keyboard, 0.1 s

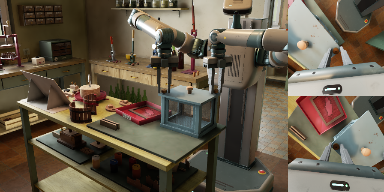R 93 405 1345, 0 100 0, 100 0 -3, 36. L 343 407 1336, 0 100 0, 94 0 33, 36. Base. Camera 611, 0 31 95, 100 1 0

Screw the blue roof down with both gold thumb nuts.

R> q11 L> a1 f1 q11
